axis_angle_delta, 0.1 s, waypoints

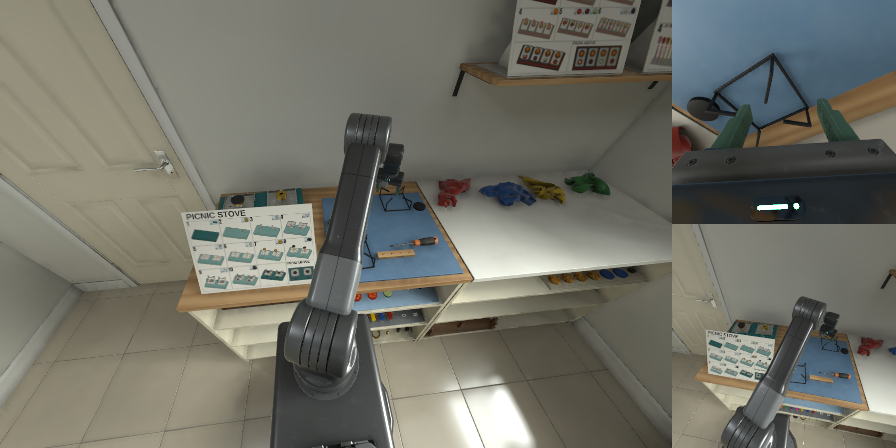R 717 -337 113, 23 -11 -97, 46 89 1, 76. Base. Head -6 46. Camera -87 -10 759, 69 -7 -72, -11 -99 0

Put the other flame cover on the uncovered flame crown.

position: -1.2 -15.2 -1.3; rotation: -0.35 -0.45 -0.82 7.5
base: 0.0 0.0 0.0
head: -0.3 0.1
